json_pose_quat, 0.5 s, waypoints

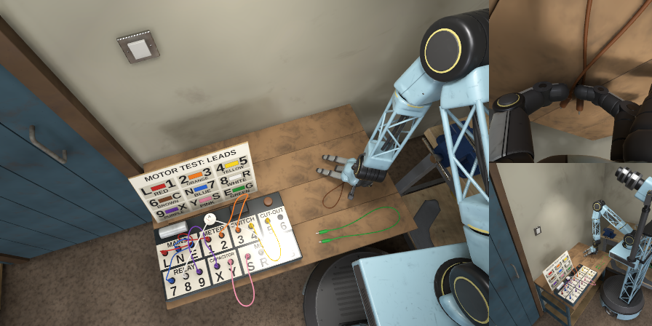R 518 63 4, 27 -9 -96, 56 83 8, 7, tips 0 -14 156, 30 125 157, 0 16 158, -30 124 157. Camera 108 483 1172, 42 0 -91, -14 -99 -6
{"arm": {"position": [0.518, 0.063, 0.004], "rotation": [0.145, 0.296, 0.944, -0.004], "gripper": 0.007, "thumb": [0.000, -0.014, 0.156], "index": [0.030, 0.125, 0.157], "middle": [0.000, 0.016, 0.158], "ring": [-0.030, 0.124, 0.157]}}

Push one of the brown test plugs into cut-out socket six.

{"arm": {"position": [0.518, 0.064, 0.035], "gripper": 0.003, "thumb": [0.000, -0.009, 0.158], "middle": [0.000, 0.017, 0.160]}}
